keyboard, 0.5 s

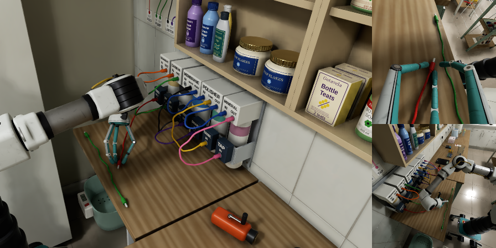R -212 766 888, 4 77 -64, -99 10 6, 25, tips 0 -23 199, 20 12 200, -8 8 196. Base. Camera 780, 4 54 84, 100 -8 0

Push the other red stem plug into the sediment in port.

> d10 r22 s1 z15 thumb 0 1 0 index -1 -1 0 middle 7 -3 0
